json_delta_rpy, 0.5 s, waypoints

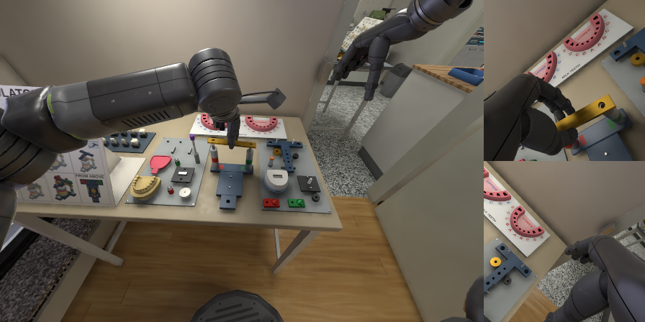R 507 -358 1107, 0 0 -100, 100 0 0, 96, tips 15 -12 123, 21 106 124, 4 106 125, -13 107 122, -28 104 102. L 529 -74 954, 0 0 -100, -97 25 1, 15, tips 15 -30 125, 24 -59 126, 6 -61 125, -10 -43 56, -22 -42 50. Base. Camera 172 -20 1249, 67 -16 -72, -20 -98 4

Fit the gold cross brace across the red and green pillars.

{"right": {"position": {"x": -0.6, "y": -0.1, "z": 0.4}, "rotation": {"roll": 0.0, "pitch": -0.1, "yaw": 0.0}}, "left": {"position": {"x": 1.3, "y": 1.0, "z": -6.9}, "rotation": {"roll": -1.6, "pitch": 0.0, "yaw": 2.1}, "grip": 0.00, "thumb": {"thumb_x": 3.2, "thumb_y": -18.9, "thumb_z": -6.0}, "index": {"index_x": -2.2, "index_y": 10.3, "index_z": -3.2}, "middle": {"middle_x": -0.5, "middle_y": 6.6, "middle_z": -2.8}, "ring": {"ring_x": -0.1, "ring_y": -0.2, "ring_z": -0.1}, "little": {"little_x": 0.7, "little_y": 0.8, "little_z": 0.7}}}
